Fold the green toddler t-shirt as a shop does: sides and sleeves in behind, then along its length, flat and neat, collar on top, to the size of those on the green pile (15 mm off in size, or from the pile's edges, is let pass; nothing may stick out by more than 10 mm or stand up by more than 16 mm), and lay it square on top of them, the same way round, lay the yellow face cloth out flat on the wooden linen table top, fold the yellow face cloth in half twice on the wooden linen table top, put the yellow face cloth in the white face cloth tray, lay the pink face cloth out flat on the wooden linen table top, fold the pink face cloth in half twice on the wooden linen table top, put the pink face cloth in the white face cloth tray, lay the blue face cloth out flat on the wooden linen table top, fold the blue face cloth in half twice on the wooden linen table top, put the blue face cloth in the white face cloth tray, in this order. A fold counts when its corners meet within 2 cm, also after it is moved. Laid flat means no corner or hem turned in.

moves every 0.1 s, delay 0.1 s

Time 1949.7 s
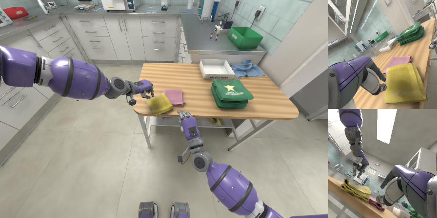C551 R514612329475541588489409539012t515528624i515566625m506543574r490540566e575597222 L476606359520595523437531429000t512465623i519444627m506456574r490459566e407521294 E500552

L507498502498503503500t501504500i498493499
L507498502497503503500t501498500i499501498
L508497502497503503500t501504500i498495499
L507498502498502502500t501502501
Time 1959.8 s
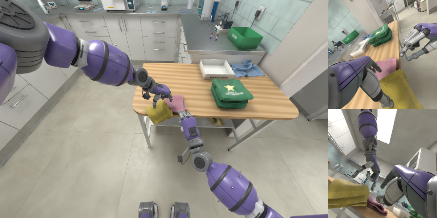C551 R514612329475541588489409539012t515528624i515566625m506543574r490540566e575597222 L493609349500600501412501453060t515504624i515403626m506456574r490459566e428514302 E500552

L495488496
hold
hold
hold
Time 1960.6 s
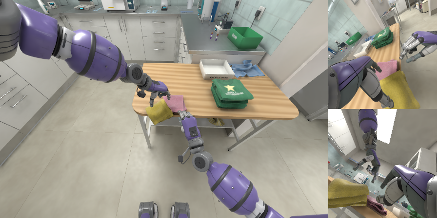C551 R514612329475541588489409540012t515528624i515566625m506543574r490540566e576597222 L490604346503600502413504451059t515504624i515403626m506456574r490459566e425508299 E500552

R502498501499499499500 L497495493505495494500t500496500i500502500
R503499500499499499500t500501500i500499500 L497496492505494494500t500501499i500498499e489495495
R503499500499498500500 L496497491505494493500t500498500i500501500e484499494
R503499500 L494498491506493493500t500501500i500500499e483502494
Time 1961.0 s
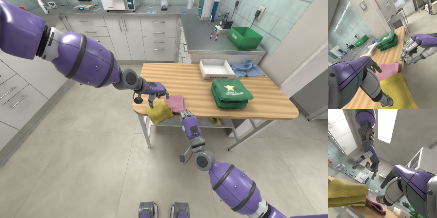C551 R515611329473543586487410541011t515528624i515565625m506543574r490540566e578596222 L489602344512599511419516444056t515501624i515404626m506456574r490459566e420505297 E500552

R504498501499498500500 L496498490506493492500i500501500e480508494
R504498501t500501500i500499500 L496498490506493492500e476513493
R504497501499499499500 L497498490507493492500e473519492
R503499501499498499500 L497500489507492492500e472525491
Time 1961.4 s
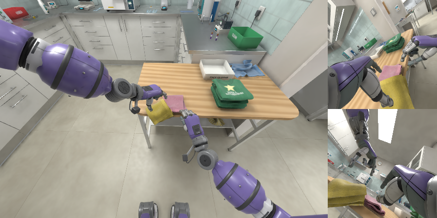C551 R516610330472544585486410541010t515529624i515564625m506543574r490540566e579595222 L487600340520596520426528439056t515501624i515405626m506456574r490459566e413508295 E500552

R504499500 L497501488507492491500t500495501i500504501r500500499e473530490
R504497501499498500500i500499500 L497500488507492490500t500498500i500501500r500501500e473532488
R504497501499498500500 L497500488508492490500t500497500i500502500e474536486
R504498501499498499500t500501500 L497502487508492491500t500491500i500509500m500500498r500500498e476541484
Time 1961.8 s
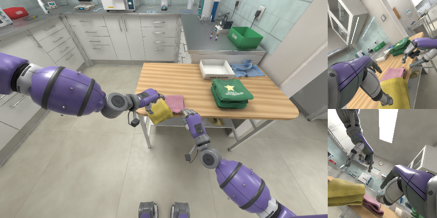C551 R518610330470545584484411543009t515529624i516564626m506543574r490540566e582594222 L486600336529590532438543435052t515498625i515407626m506456574r490460566e402518291 E500552

R504497501499498499500 L497502486510493491500t500501500i500499500m500500501r500499500e479543482
R505498500 L498505485511494492500i500497499m500500501r500500501e483545481
R505499501499498500500t500501500i500499500 L499509483512494492500i500495499e489547482
R504498501499498500500 L500510483512494492500e494545482
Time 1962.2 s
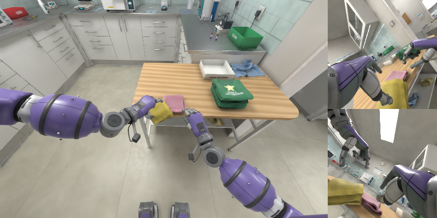C551 R520609330468547582483412543008t515530624i516563626m506543574r490540566e584592223 L486601331535581547450559436051t515498625i515408626m506456574r490460566e394535284 E500552

R504498501498498499500t500505499i500495499r500500499 L501513483512494492500
R505497501t500501500i500499500r500501500 L502514484512494492500
R505498501499498500500 L503516484512494492500
R504498501499498500500i500501500r500500501 L504516485512494492500
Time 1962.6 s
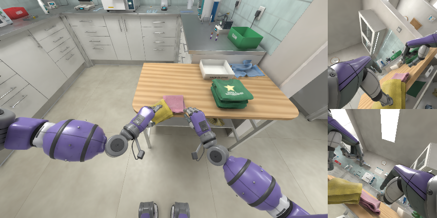C551 R522608330467549581481413545004t515533624i516561625m506543574r490540566e587591224 L486606325538568563463574444053t515499625i515407625m506456574r490460566e393552278 E500552

R504498501499498500500 L505516487512495492500
R504498500499498499500i500499500 L505515490511495492500
R504498500499498499500t500505499i500495499m500500499r500500499 L505516493511495493500
R504498501499498500500t500501500i500499500m500500501 L505515497511495494500
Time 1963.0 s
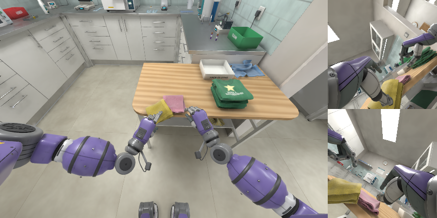C551 R523607331464550579479413545005t515532624i516561625m506543574r490540566e590589225 L488611321539552576476585454053t515499625i515407625m506456574r490460566e399565275 E500552

R503498501499498500500t500504499i500498499m501500500 L506514500512497494500e523523500
R503499501t500499500i500502500m500500501 L507513502511498495500
R504498501499499500500i500501501r500500501 L508514504511498495500
R504498501499499500500 L508514506510497495500
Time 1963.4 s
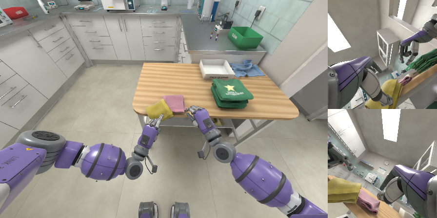C551 R524607331463551577478414546001t515535624i516559625m506543574r490540565e592587225 L490616321539536585484593468053t515499625i515407625m506456574r490460566e408575274 E500552

R503498501499498499500t500503499i500498499m500500499r500500499 L508513508509498496500
R502498501t500500501i499500500m500501500r500500499 L507513509509498496500
R502498500499499500500r500500501 L507512509508498497500
R502499500499499500500t500499501i500501501r500500501 L507511508507498497500
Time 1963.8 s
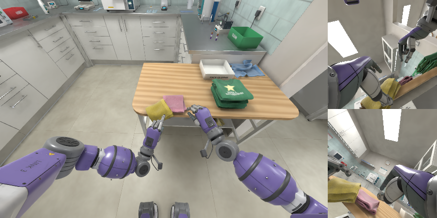C551 R526606331462552576476415546002t515535624i516559625m506544574r490540565e594585226 L493621324539521590491598481053t515499625i515407625m506456574r490460566e418583273 E500552

R503499500 L507510509507498497500
R502499501500499500500m500499500 L506508508506499497500
R501500500 L504505504
hold
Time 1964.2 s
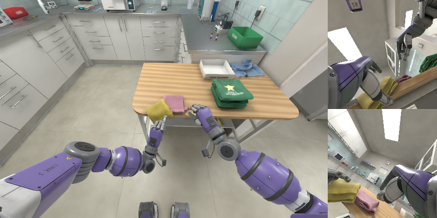C551 R526605331461553575475415547002t515534625i516559626m506544574r490540566e596584227 L496624328538511592496599490053t515499625i515407625m506456574r490460566e429588271 E500552

hold
R500500500
L500500501
L500497504497499502500
L500494506493498503500t500499499i500501500
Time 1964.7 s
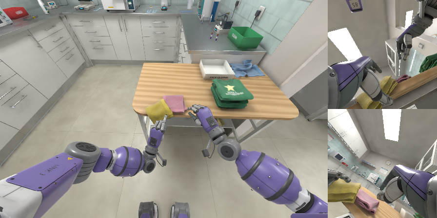C551 R526605331460553575475415547002t515534625i516559626m506543574r490540566e596583227 L496625328538511592496599490053t515499625i515407625m506456574r490460566e429588271 E500552

L499491507491498504500t500498500i500505500m500500499r500500499
L500492507491498503500t500499500i500502500m500501500r500499500
L500491508491498503500m500501500
L501492508492498503500i500498500m500500501e489488508
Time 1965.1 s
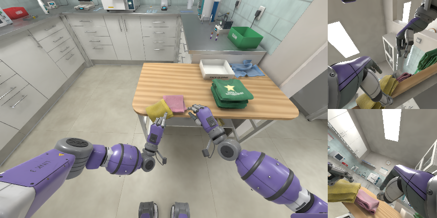C551 R526605331460553575475415547002t515534625i516559626m506543574r490540566e596583227 L496622330535523591492597479050t515498625i515410625m506456574r490460566e424585274 E500552

L501496509495499502500m500499500
L503500511498500501500t500501500r500501500
L503503513i500499500
L503503513
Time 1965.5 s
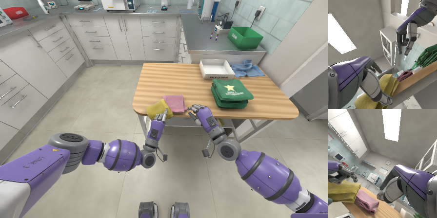C551 R526605331460553575475415547002t515534625i516559626m506543574r490540566e596583227 L497621335532531589489595471051t515498625i515408625m506456574r490460566e422582276 E500552

L502505508
L501506503
L500508500
L500507500
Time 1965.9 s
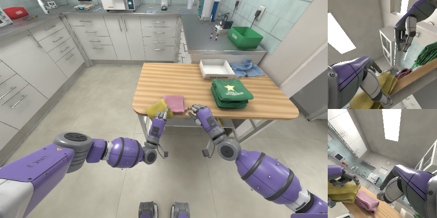C551 R526605331460553575475415547002t515534625i516559626m506543574r490540566e596583227 L497623338532531589489595471052t515499625i515408625m506456574r490460566e425583276 E500552

L500506500
L500505500
L500504500
L500504499
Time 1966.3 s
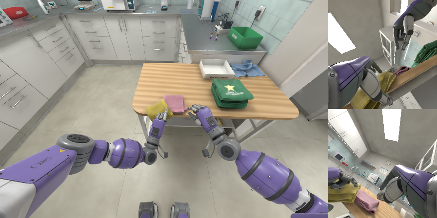C551 R526605331460553575475415547002t515534625i516559626m506543574r490540566e596583227 L497625338532531589489595471052t515499625i515407625m506456574r490460566e426584276 E500552

L500504499
L500504500i500501500
hold
hold
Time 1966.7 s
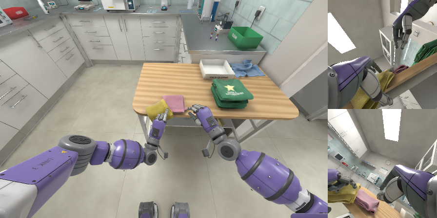C551 R526605331460553575475415547002t515534625i516559626m506543574r490540566e596583227 L497627338532531589489595471053t515499625i515407625m506456574r490460566e427585275 E500552

Li500502501
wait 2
L500501500i500503500
L500502500
L500502499
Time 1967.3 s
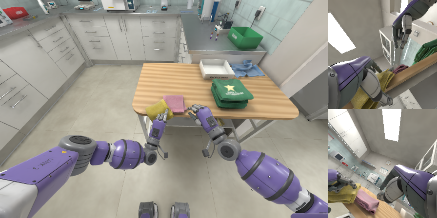C551 R526605331460553575475415547002t515534625i516559626m506543574r490540566e596583227 L497627338532531589489595471052t515499625i515408626m506456574r490460566e427585275 E500552

L500502499
L500503500
L500503500
hold
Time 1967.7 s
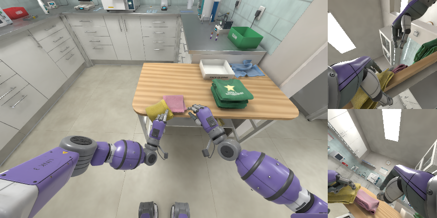C551 R526605331460553575475415547002t515534625i516559626m506543574r490540566e596583227 L497628337532531589489595471052t515499625i515408625m506456574r490460566e427585275 E500552

hold
hold
L500500500499501500500
L498500501500505500500t500499500
L497499502501509499500t500492501i500509501m500500498r500500498
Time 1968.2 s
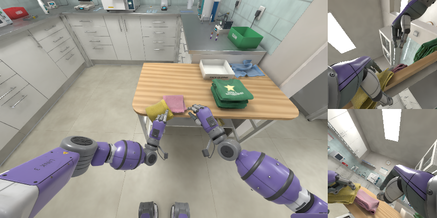C551 R526605331460553575475415547002t515534625i516559626m506543574r490540566e596583227 L497628337533531589489595471052t515499625i515407625m506456574r490460566e427585275 E500552

L496499502502511499500t500499500i500501500m500501500r500499500
L497498502502511499500t500491500i500510500m500500499r500499499
L498498501501508500500t500502499i500500499m500500501r500500501
L499497502499505500500t500498500i500504500e496492507
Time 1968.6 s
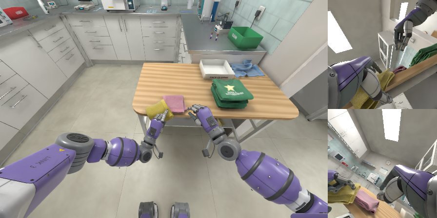C551 R526605331460553575475415547002t515534625i516559626m506543574r490540566e596583227 L496628338545529584487596475046t515494625i515410626m506457574r490459565e425583277 E500552

L500497501498503501500t500499500i500504500
L500496501498502501500t500482499i501520500m500500498r500500498
L500496500498502501500t502468495i503533495m500500497r500500497
L500496501498501501500t503462490i504539490m500500497r500500497
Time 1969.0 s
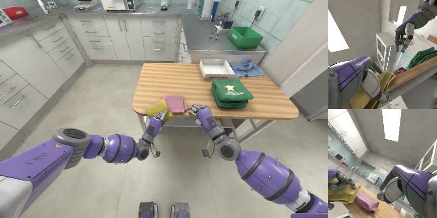C551 R526605331460553575475415547002t515534625i516559626m506543574r490540566e596583227 L496626338549530581484595474037t515488625i515416626m506456574r490460566e422580279 E500552

L500498500497499502500t502472491i503531490m500500497r500500497
L500500499496497503500t500487496i502519494
L500500499495496503500t499499500i501509497m500500499r500500499
L500499499494496503500t499509503i500499501m500500502r500500503
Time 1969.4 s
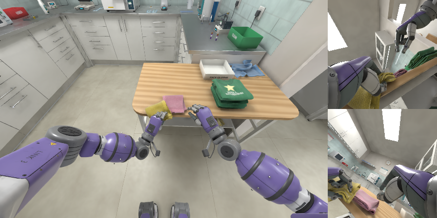C551 R526605331460553575475415547002t515534625i516559626m506543574r490540566e596583227 L497624338548534581483594470000t517460620i516438623m506456570r490460562e420578280 E500552

L500499499494495503500t498522504i499486502r500500504
L500499500494495503500t499515503i499491502m500500503r500500504
L501498500494495503500t499516502i499488501m500500503
L501496500493496503500t500504501i500496501
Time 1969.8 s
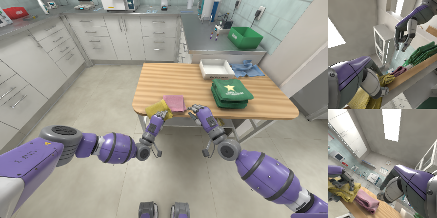C551 R526605331460553575475415547002t515534625i516559626m506543574r490540566e596583227 L496624338541542580481591462021t515477624i515427625m506456572r490460565e417577279 E500552

L501496499492496504500t500503500i500494500
L501496499492496504500t500499500i500498500
L502496499492496504500
L501497500492496503500t500498500i500502500
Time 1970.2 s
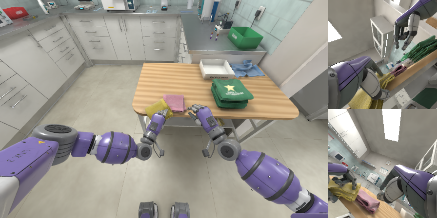C551 R526605331460553575475415547002t515534625i516559626m506543574r490540566e596583227 L497623337534553578479585451029t515482624i515421626m506456574r490460566e415575280 E500552

L501497500492497503500t500495499i500504499
L500496500492499503500t501487498i501513498m500500498r500500498
L500496501492500504500t502478495i502521496m500500497r500500497e496489506
L500497501492500503500t502478494i503522495m500500497e497489506
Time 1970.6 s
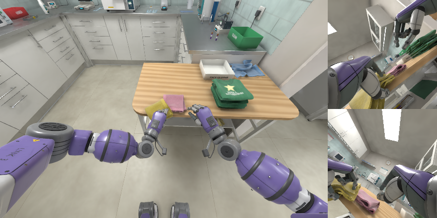C551 R526605331460553575475415547002t515534625i516559626m506543574r490540566e596583227 L497622337529563572477578441021t515477624i515426625m506456574r490460566e413573281 E500552

L500497500492500503500t501487497i502513497m500500497r500500497
L500497500492500503500t500495499i500505499
L500497501494501503500t499500501i499501500m500500499r500500499
L500497501496502502500t499507502i499496501m500500502r500500503
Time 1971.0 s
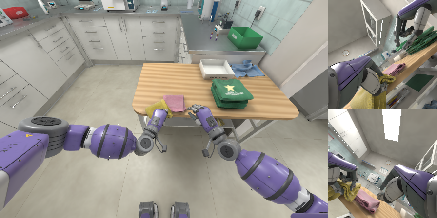C551 R526606331460553575475415547002t515534625i516559626m506543574r490540566e596583227 L497621337526572565474570433000t517463621i517440623m506456570r490460562e411569283 E500552

L500498501497502501500t499512503i499492502m500501504r500500504
L500498502496502501500t499510502r500500504
L500497503496503502500i499496501m500500502
L500497502497503502500m500500501
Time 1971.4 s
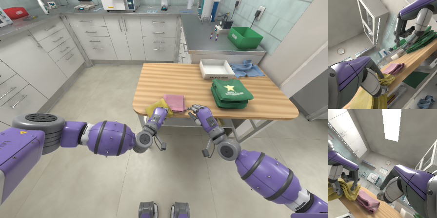C551 R526606331460553575475415547002t515534625i516559626m506543574r490540566e596583227 L497621337526576560471565430013t515473624i516433625m506457573r490460565e410566284 E500552

Lt499500500
L500500500499500500500t500499500
Lt500499500
Lt500496500i500502500
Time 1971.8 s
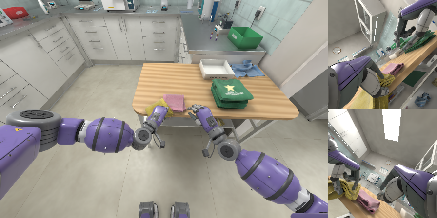C551 R526606331460553575475415547002t515534625i516559626m506543574r490540566e596583227 L497620337526578557468563429015t515475624i515432625m506457574r490460566e409564285 E500552

Lt500495499i500504499m500500499r500500499
L500501499499499499500t500497499i500502499
L500501499499498498500t500503500i500498500m500499500
L500502498499498498500t500508501i500493501r500500501
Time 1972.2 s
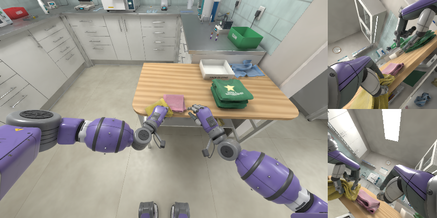C551 R526606331460553575475415547002t515534625i516559626m506543574r490540566e596583227 L497620337526578557469562428009t515470624i515435624m506457573r490460566e409564284 E500552

L500502498498498498500i500495501m500500501r500500501
L500501498498497497500t500507500i499494500
L501501498499497497500t500502500i499497500
L500503498501498498500t500506500i499493500
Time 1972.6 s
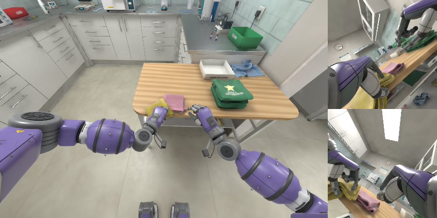C551 R526606331460553575475415547002t515534625i516559626m506543574r490540566e596583227 L497621337527579556474562426022t515479624i515428625m507457574r490460566e410566283 E500552

L500504498504499498500t500502500i500497500
L499505498505500498500t500507500i500493500
L499505498506500499500t500502500i500497500e503506498
L499505498506500499500t500507500i500493500
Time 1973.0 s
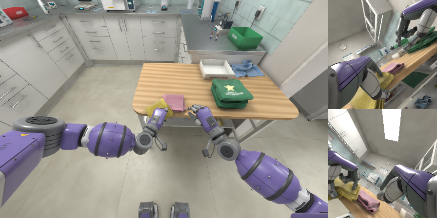C551 R526606331460553575475415547002t515534625i516559626m506543574r490540566e596583227 L497622336528576559477565428028t515483624i515424625m507457574r490460566e410568282 E500552

L500504498505500498500t500502500i500498501
L499504498505500498500t500507500i500494500
L499504498506500498500t500502500i500498500
L499504498506500499500t500507500i500493500
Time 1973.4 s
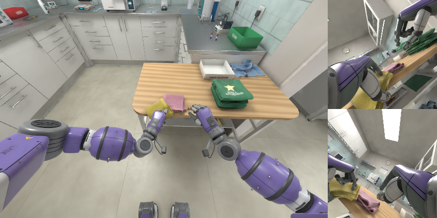C551 R526606331460553575475415547002t515534625i516559626m506543574r490540566e596583227 L496623335530570565478571433036t515488624i515418626m507457574r490460566e411571281 E500552

L499505499505501500500t500502500i500498500
L499504500506501501500t500506500i500494500
L499504500506501502500t500503500i500497500
L499504500506501502500t500506500i500494500
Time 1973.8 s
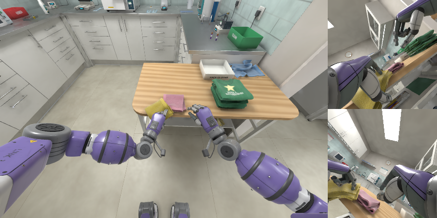C551 R526606331460553575475415547002t515534625i516559626m506543574r490540566e596583227 L496625335530564570478576439043t515493625i515413625m507457574r490460566e412573279 E500552

L499504500506501501500t500503500
L499504500506501501500t500505500i500493500
L499504500506501501500i500494500
L498504500506501501500t500504500
